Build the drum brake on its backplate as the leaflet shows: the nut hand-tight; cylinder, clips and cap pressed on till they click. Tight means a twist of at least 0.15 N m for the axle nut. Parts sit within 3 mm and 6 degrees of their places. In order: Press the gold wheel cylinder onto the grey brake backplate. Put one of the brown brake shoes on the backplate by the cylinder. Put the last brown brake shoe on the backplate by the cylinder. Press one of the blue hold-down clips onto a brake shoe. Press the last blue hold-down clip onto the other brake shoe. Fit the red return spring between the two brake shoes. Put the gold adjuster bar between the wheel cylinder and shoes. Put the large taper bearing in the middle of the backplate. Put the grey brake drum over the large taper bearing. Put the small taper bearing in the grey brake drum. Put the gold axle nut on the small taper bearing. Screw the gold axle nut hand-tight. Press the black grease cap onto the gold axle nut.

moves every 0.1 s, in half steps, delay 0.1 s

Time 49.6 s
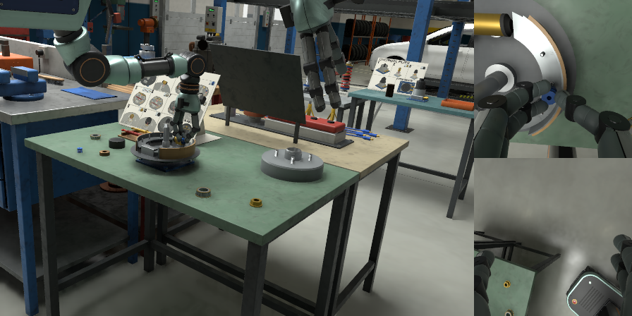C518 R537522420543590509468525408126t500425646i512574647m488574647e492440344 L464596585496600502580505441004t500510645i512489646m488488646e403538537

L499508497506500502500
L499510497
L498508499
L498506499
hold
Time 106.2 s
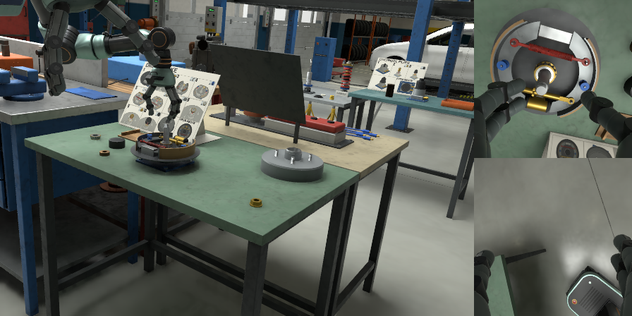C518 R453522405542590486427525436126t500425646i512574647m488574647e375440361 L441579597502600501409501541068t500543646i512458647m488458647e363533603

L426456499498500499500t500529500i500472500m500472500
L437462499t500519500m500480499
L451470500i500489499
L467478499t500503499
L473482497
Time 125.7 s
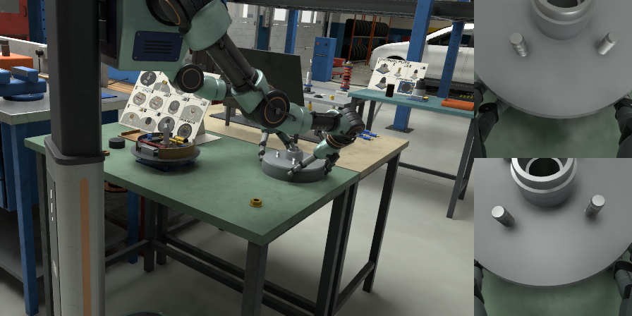C518 R567616583470583548584500554126t500417642i512583642m488569648e518552514 L545616619528583452414500448124t500575645i512424646m488444648e460552610

R477476534 L515478469
R477466534 L516468467495500496500
R475456534 L514458467
R476456532 L515458465
R475464529508502503500
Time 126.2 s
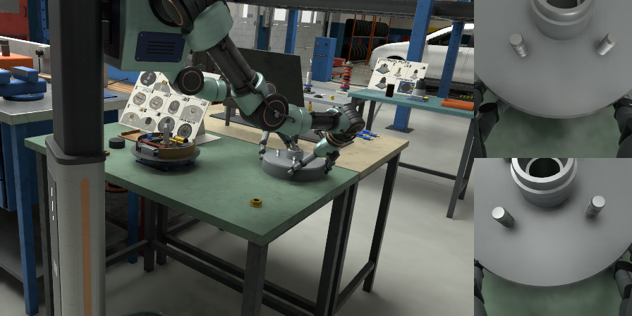C518 R567614584470583546585501553126t500417642i512584642m488570648e517553514 L545614620527584453414499448123t500574646i512424646m488444648e458553608

hold
L517476466
R480472533 L518474468
R475456534 L514456467
R468436531 L506438464
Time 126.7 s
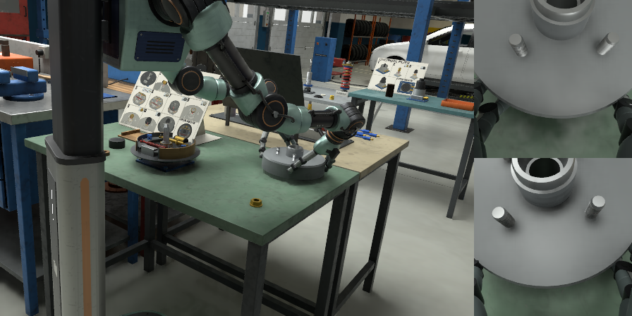C518 R567612584470583546585501553126t500417642i512584642m488570648e516553514 L545613619527584453414499449123t500574646i512423646m488444648e458553608

R450430522 L486430455
R429434515 L468436448
R417450513 L456452446
R416460515 L455464448
R426470518 L466472452
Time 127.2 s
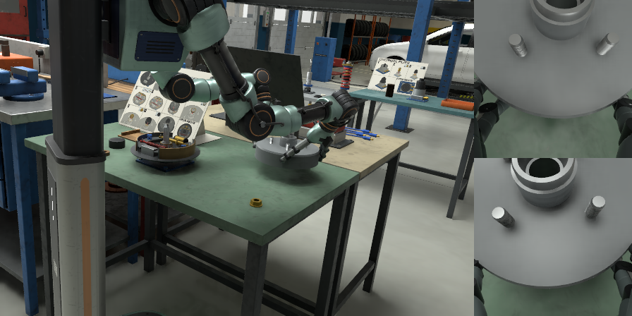C518 R559603581471584546585500553126t500417642i512584642m488570648e508560511 L537603617527584454414499448123t500574646i512423645m488444648e451560604

R441474522 L480476455
R459476526 L500478460
hold
L517478466
L517478466
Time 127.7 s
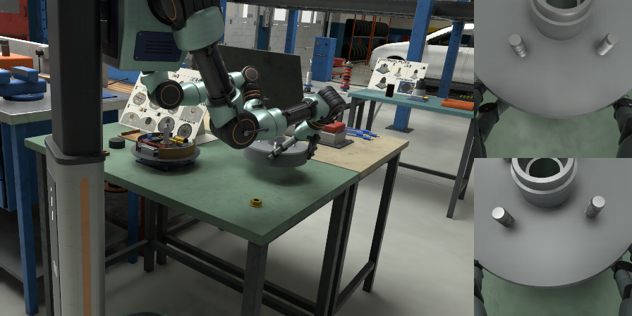C518 R550602579470584546585501553126t500417642i512584642m488570648e500564509 L528602614527584454414499448123t500574646i512423646m488444648e444565601

hold
R477468530e493486519 L517470466e514486486
R478454531e493472519 L517456464e514472486
R478438531e495458520 L517440464e514460486
R478426531e494454521 L517428464e515454488
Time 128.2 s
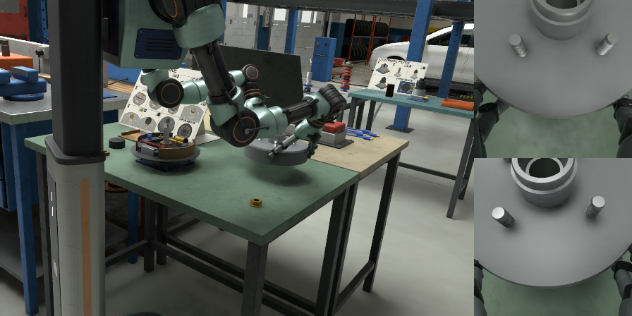C518 R550600579470584546585501553126t500417642i512584642m488570648e500562509 L528600614527584453414499448123t500574646i512423645m488444648e444562601

R478426531e494452521 L517428466e515454488
R478432531e495454520 L517432466e515454488
R478438531e493454519 L517438466e513454488
R478438531e493454519 L517438466e514454486
R477436530e493454519 L517440466e513454488
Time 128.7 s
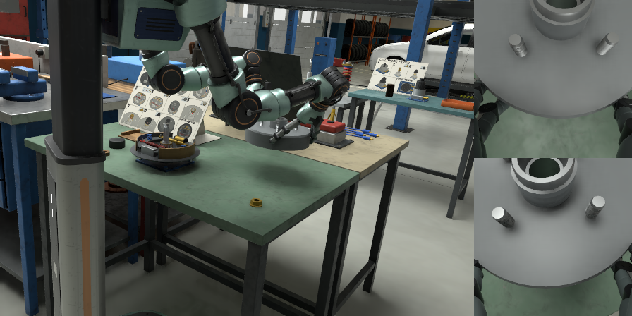C518 R550587579470584546585501553126t500417642i512584642m488570648e500551509 L528587614527584453414499448123t500574646i512423646m488444648e444551601

R477436530e493454519 L517438464e513454488
R477442530e493454519 L517444466e513454488
R478456531e493462519 L517458466e511464487
hold
hold
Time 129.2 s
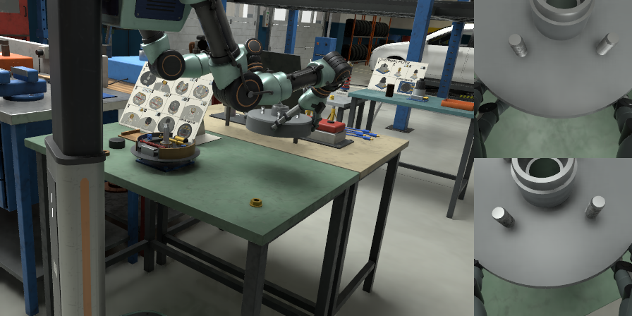C518 R550578579470584546585501553126t500417642i512584642m488570648e500541509 L528578614527584453414499448123t500574646i512423645m488444648e444541601

hold
hold
L515476463
B497501502
R477476530 B489502510
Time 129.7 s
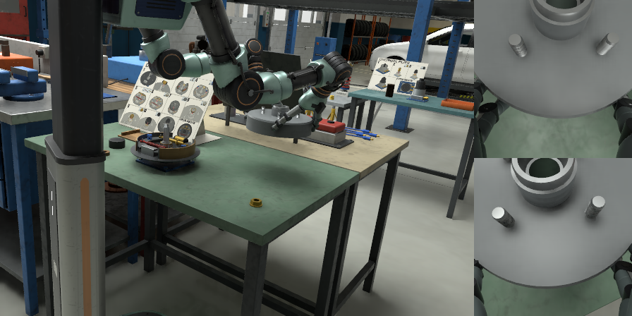C518 R550578579470584546585501553126t500417642i512584642m488570648e500540509 L528578614527584453414499448123t500574646i512423645m488444648e444541601

B476504521
L508476465 B463506531
B452508540
B445509546
B440509551
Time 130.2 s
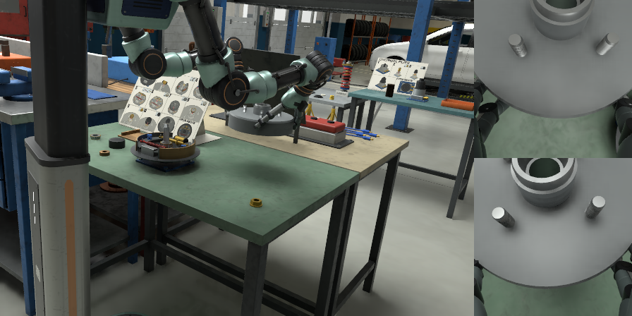C518 R533578584466584543580501561126t500417642i512584642m488570648e487541509 L508578617531584456419498441123t500574646i512423645m488444648e423541596

B437509554
B436509555
B439509552
B445508548
B452507542
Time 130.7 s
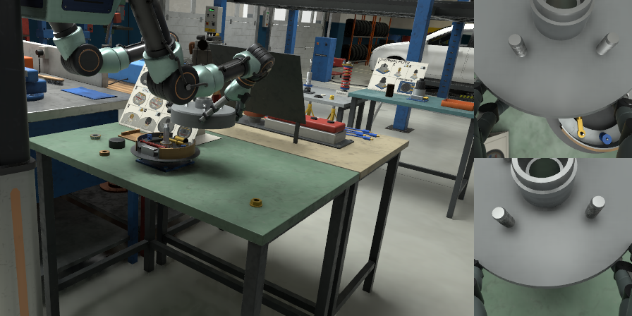C518 R488578589459584536566501575126t500417642i512584642m488570648e460540508 L457578617539584463432499427123t500574646i512423645m488444648e380541580

B463506532
B473504523
B487502512
hold
hold
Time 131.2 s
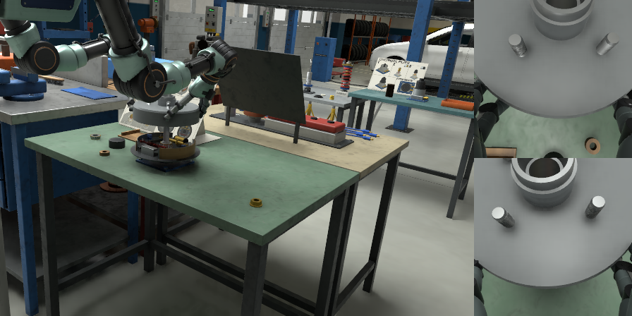C518 R464578587455584531558501581126t500417642i512584642m488570648e445540504 L430578612543584467440499420123t500574646i512423646m488444648e358540568

hold
hold
hold
hold
hold
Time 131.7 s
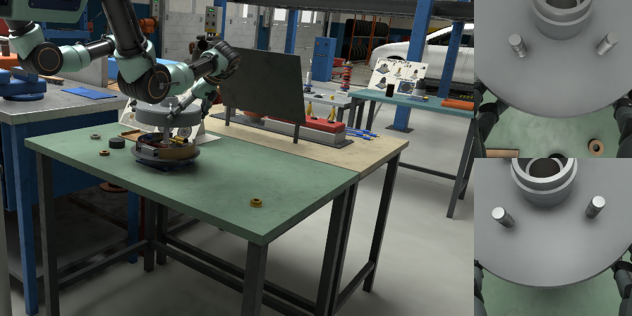C518 R465578588455584531558501582126t500417642i512584642m488570648e445540504 L431578613542584467441499420123t500574646i512423645m488444648e358541567

hold
hold
hold
R466492518 L527494471
R463510514 L526512469
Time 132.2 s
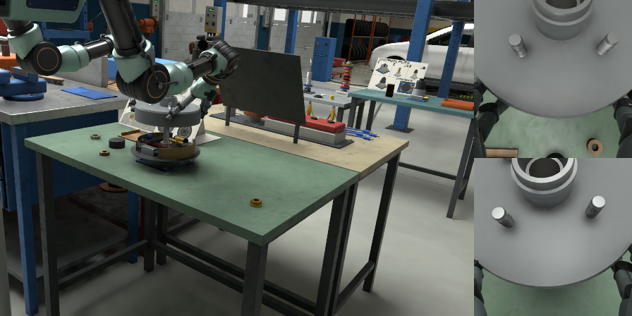C518 R465578588455584531558501582126t500417642i512584642m488570648e445540504 L431578612542584467441499420123t500574646i512423645m488444648e358541567

R463528514 L524528468
R468532518 L529532472
R469530521 L530532475
R469522521 L530526475
R469504521 L530506475
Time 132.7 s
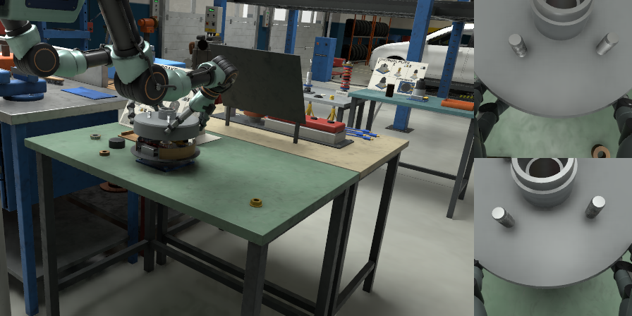C518 R464588587455584531558501582126t500417642i512584642m488570648e445541503 L430588611543584467441499420123t500574646i512423646m488444648e357541566

hold
hold
hold
R465486521 L527488473
R465498521 L526500475
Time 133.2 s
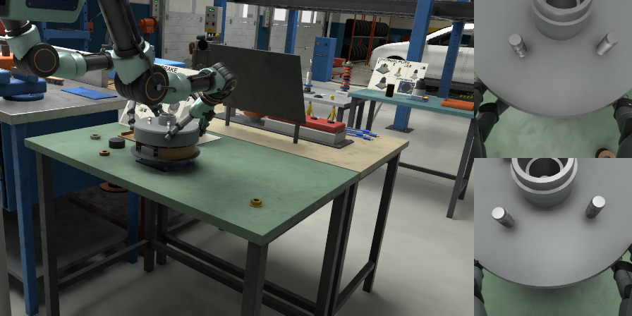C518 R464593587455584531558501581126t500417642i512584642m488570648e445541502 L430593611543584467440499420123t500574646i512423646m488444648e357542566

R465504521 L526508475
R467506522 L528508476
R467504520 L528508474
R469506521 L530508475
R469506523 L530508475
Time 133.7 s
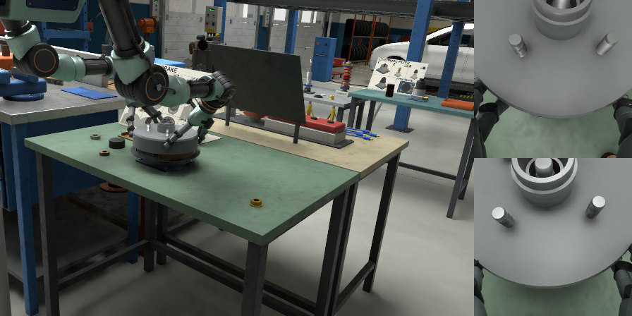C518 R464600587455584531558501581126t500417642i512584642m488570648e445541502 L430599611543584467440499420123t500574646i512423646m488444648e356542567

R469504523 L530506477
R469492523 L530496477
hold
hold
R483490511t500534510i500471510m500479504 L514494486t500470506i500525507m500516501
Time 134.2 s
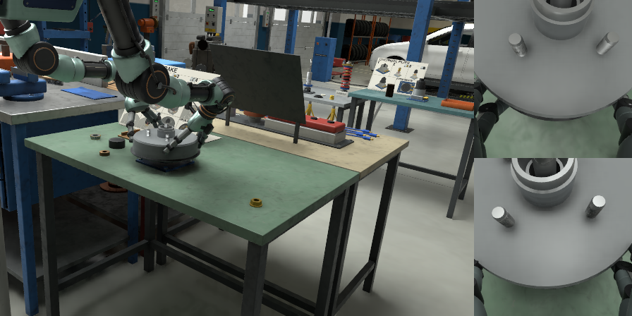C518 R464604587455583532558500581126t500417642i512584642m488570648e446540503 L430604611544584468440500420123t500574646i512423646m488444648e357541568

R498490499t500511505i500491504m500493502 L499494497t500490503i500508503m500505501
R515490488t500499500i500501500m500501500 L484494509t500501500i500499500m500499500
R526488480t500499500i500501500m500501500 L471490517i500499499m500496500
R530476477i500502499 L467476522m500493500
R527460478t500502501i500497501m500504499 L469462521i500500499m500485499
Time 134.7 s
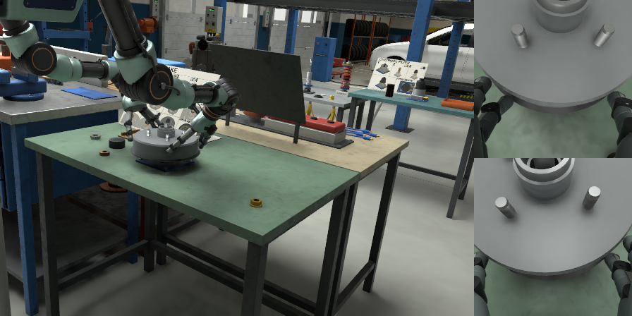C518 R466603585453582534558500581126t500419643i512582643m488567649e449541501 L428603613546582466440500420118t500571647i512425647m488446649e354541570

R519454483t500505502i500494503m500504499 L478456513i500501501m500485499
R510460489t500506502i500493503 L487460506m500487498
R505476493t500505502i500494503m500503499 L493476502i500501501
hold
Rt500502501i500497501 Li500501500
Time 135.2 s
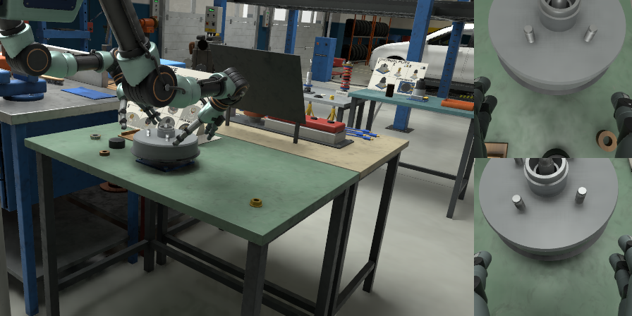C518 R472594581453582534559500581126t500423644i512577645m488573648e451541497 L422594617546582466441500420126t500575646i512425646m488428647e350541572

hold
R501494496501500498500 L496498501502498501500t500496500i500505500m500503500
R512478479503504486500 L473504516506494508500t500488500i500512500m500511500
R524462457503506473500 L446510532508490518500i500512500
R531450443504508465500 L423516545513486524500t500490499i500511500m500510499
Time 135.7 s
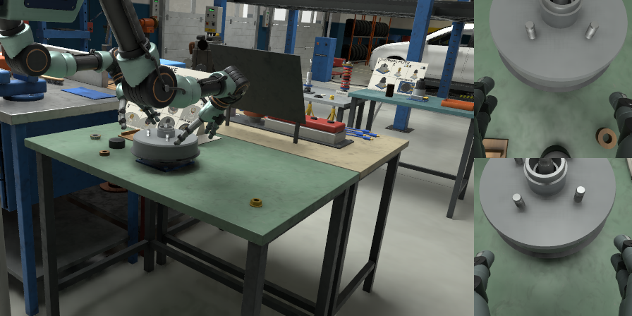C518 R472594581454582534559499581126t500425645i512574646m488574647e450542495 L421595618546583467441500419126t500573646i512428647m488429647e348542572

R534446440505508462500 L412518551514484526500t500493499i500511500m500510499
R536448441507508462500 L410520555513482528500t500494500i500511500m500510500
R537450443507508462500 L412522556515482531500t500494500i500511500m500511500
R538448441505508462500 L411524558515482531500t500494500i500511500m500512500
R538448441505508463500 L414522556515484529500t500493500i500511500m500511500
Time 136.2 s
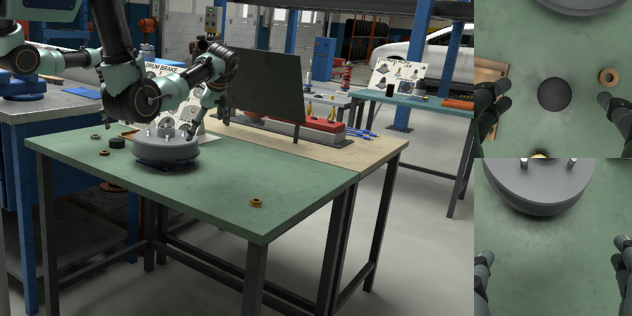C518 R483580565489590542560472575126t500425645i512574646m488574647e445548477 L398601633526595484455497411093t500558646i512448647m488447647e340542575

R538448441505508463500 L415520554515484529500t500492500i500512500m500512500
R536450441505510462500 L421518548514484526500t500492500i500512500m500512500
R537450439505510462500 L434516542511486523500t500491500i500510500m500511500
R536450441505508462500 L454510528509492516500t500491500i500505500m500505500
R537450443505508462500 L476504515506496508500t500491500i500504500m500504500
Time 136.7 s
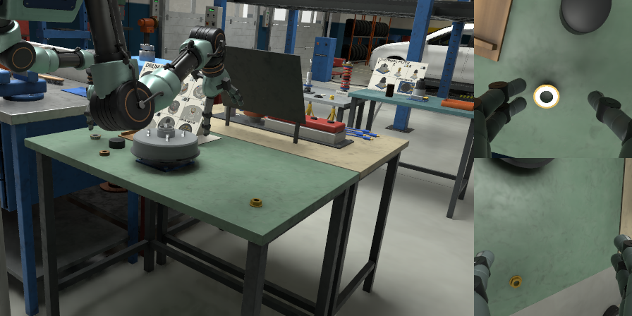C518 R494566550524586545552449568126t500425645i512574646m488574647e445547458 L376607647504600497469498405065t500547646i512464647m488464647e335539580

R537452443505508463500 L490500503503498503500t500489500
R531458449505508468500 Lt500497499i500505499m500505499
R526466458505506474500 Lt500487498i500512498m500512498
R513480477503504486500 Lt500497500i500502500m500502500
R505492491500502494500 Li500497500m500497500
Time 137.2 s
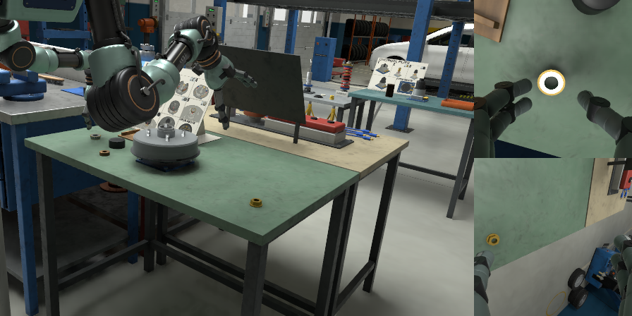C518 R504555536551572547539432563126t500425645i512574646m488574647e452539437 L373608649500600500471500404047t500535645i512471646m488471646e335539580

Lm500494501
hold
L498498499t500501500
hold
L499510497
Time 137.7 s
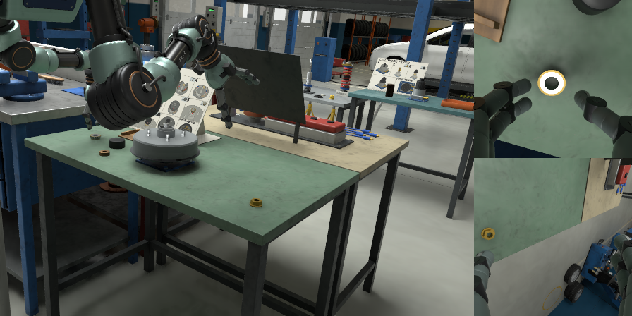C518 R504554536554571546537431562126t500425645i512574646m488574647e452538436 L373608649500600500471500404047t500532646i512468646m488469647e335539580

L498530499
L500544500
L500544500
L501530498
L499510497
